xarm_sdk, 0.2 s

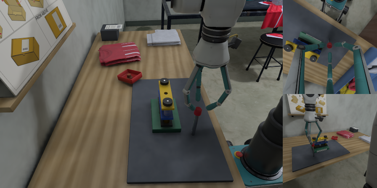R 435 81 158, 0 0 -100, 10 100 0, 36, tips 0 -24 199, 21 12 200, -21 12 200. Camera 625 473 542, -4 -77 -64, -100 8 -4
arm.set_servo_cartesian([434.6, 81.3, 158.5, 180.0, 0.0, 174.5])
arm.set_gripper_position(175)
arm.move_thumb(0.0, -24.0, 199.4)
arm.move_index(21.3, 12.3, 199.8)
arm.move_middle(-21.3, 12.4, 199.7)

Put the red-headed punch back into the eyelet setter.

arm.set_servo_cartesian([436.9, 79.6, 148.6, 179.9, -0.1, 174.5])
arm.move_thumb(0.0, -24.4, 199.3)
arm.move_index(21.3, 12.4, 199.8)
arm.move_middle(-21.4, 12.4, 199.6)
